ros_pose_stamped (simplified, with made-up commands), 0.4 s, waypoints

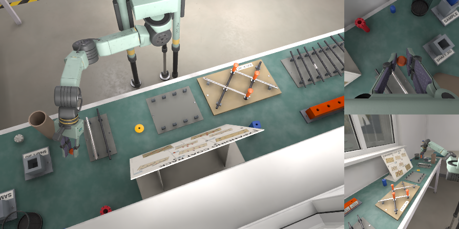R 725 -482 158, 45 -29 -84, -54 -84 0, 23. Base. Camera 1085 -210 1094, -39 14 -91, 29 96 2
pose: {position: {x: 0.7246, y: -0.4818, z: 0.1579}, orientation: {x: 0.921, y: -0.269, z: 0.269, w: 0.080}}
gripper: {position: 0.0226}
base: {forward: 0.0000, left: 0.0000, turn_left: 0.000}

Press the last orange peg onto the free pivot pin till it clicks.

pose: {position: {x: 0.6945, y: -0.3319, z: 0.1677}, orientation: {x: 0.949, y: -0.145, z: 0.277, w: 0.042}}
gripper: {position: 0.0000}
base: {forward: -0.0002, left: -0.0001, turn_left: 0.000}
